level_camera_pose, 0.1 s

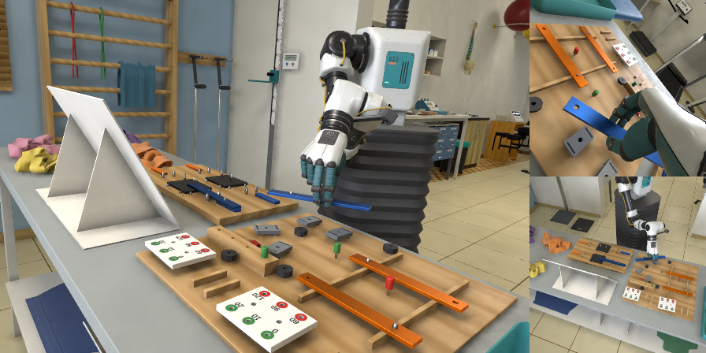R 140 222 748, 0 100 0, -45 0 -89, 19, tips 15 29 124, 24 62 126, 6 63 125, -10 43 56, -22 42 51. Base. Camera 315, 2 24 97, 100 -7 0
R535556437500600500455500411019t500500500i500500500m500500500r500500500l500500500 B500500500

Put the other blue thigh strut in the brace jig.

R535555437500600500455500411004t502521493i498488496m500491496l501499500 B482469517
